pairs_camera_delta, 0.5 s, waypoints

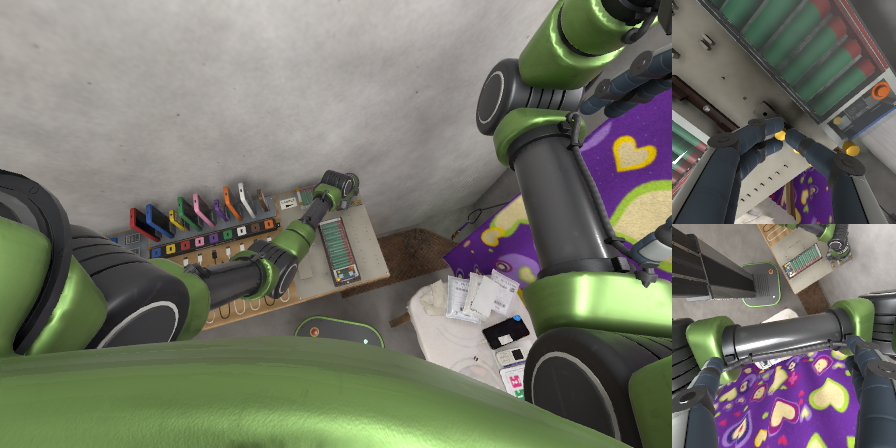R 243 -48 231, 0 41 91, 17 -90 40, 126, tips 0 -75 146, 12 74 147, -12 74 147. L 39 -80 1057, -1 41 91, 56 -76 34, 1, tips 0 10 145, 12 -9 146, -12 -8 146. Base. Head 10 66. Camera 1814, 0 -41 -91

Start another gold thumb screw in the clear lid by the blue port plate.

R: position x=+0 y=+0 z=+0 rotation rx=+0.0 ry=+0.0 rz=+0.0 | L: position x=+10 y=+72 z=-61 rotation rx=+0.0 ry=+3.5 rz=+7.9 grip=-1 thumb thumb_x=+0 thumb_y=-4 thumb_z=-1 index index_x=+0 index_y=+4 index_z=-2 middle middle_x=+0 middle_y=+5 middle_z=-2 | base forward=+0 left=+0 turn_left=+0.0 | head pan=-0.1 tilt=-0.1
